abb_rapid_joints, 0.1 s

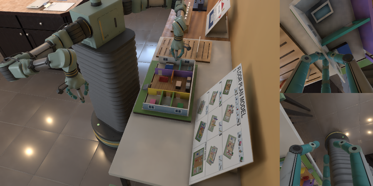R joints 113 93 -100 132 -126 126 20, 280 -432 210, 0 0 -100, -91 42 0, 44, tips 0 -30 147, 26 15 147, -26 15 147. L joints 83 55 -95 116 -127 98 -36, 428 263 82, -2 -2 -100, 38 -92 1, 1, tips 0 10 145, 5 -6 143, -5 -6 143. Torso joints 389. Base. Camera 1002 -786 928, -48 53 -70, 79 61 -8
T_ROB_R: MoveAbsJ [113.0,93.5,-99.6,132.3,-126.0,125.7,20.2], vmax, fine, tool0;
T_ROB_R: g_MoveTo 43.5;
T_ROB_R: Set_thumb [0.0,-30.0,146.7];
T_ROB_R: Set_index [25.6,14.8,146.9];
T_ROB_R: Set_middle [-25.7,15.0,146.8];
T_ROB_L: MoveAbsJ [83.2,54.7,-95.3,115.9,-126.7,97.6,-35.5], vmax, fine, tool0;
T_ROB_L: g_MoveTo 1.1;
T_ROB_L: Set_thumb [0.0,10.3,145.2];
T_ROB_L: Set_index [4.9,-5.7,143.2];
T_ROB_L: Set_middle [-5.5,-5.7,143.2];
Set_torso [388.7];
Set_base [0.0,0.0,0.0];

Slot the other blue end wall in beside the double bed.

T_ROB_R: g_MoveTo 43.6;
T_ROB_R: Set_thumb [0.0,-30.1,146.7];
T_ROB_R: Set_index [25.4,14.9,146.9];
T_ROB_R: Set_middle [-25.6,14.8,146.7];
T_ROB_L: MoveAbsJ [82.6,54.9,-95.1,115.8,-127.1,96.6,-35.4], vmax, fine, tool0;
T_ROB_L: g_MoveTo 21.5;
T_ROB_L: Set_thumb [0.0,-13.7,129.5];
T_ROB_L: Set_index [-18.8,11.3,121.3];
T_ROB_L: Set_middle [18.2,10.3,122.3];
Set_base [-0.1,0.2,0.0];
